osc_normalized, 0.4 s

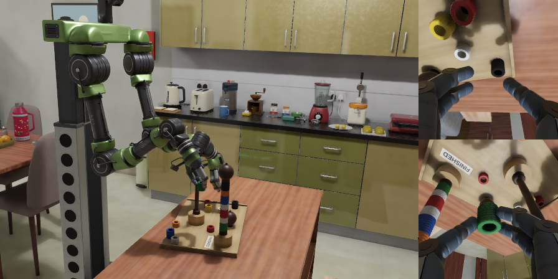R 557 -254 1019, 27 28 -92, -74 67 -1, 22, tips 0 -21 145, 12 19 146, -12 19 146. L 588 3 914, 38 -10 -92, 26 97 0, 38, tips 0 28 145, 12 -27 147, -12 -27 147. Camera 922 -1560 1547, -24 94 -25, 97 26 3

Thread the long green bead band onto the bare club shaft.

[-0.128, 0.242, 0.459, 0.005, -0.011, 0.113, 0.89, 0.000, 0.000, 0.000, 0.000, 0.000, 0.000, 0.000, 0.000, 0.000, 0.000, 0.000, 0.000, 0.000, 0.000, 0.000, 0.40, 0.000, 0.000, 0.000, 0.000, 0.000, 0.000, 0.000, 0.000, 0.000]
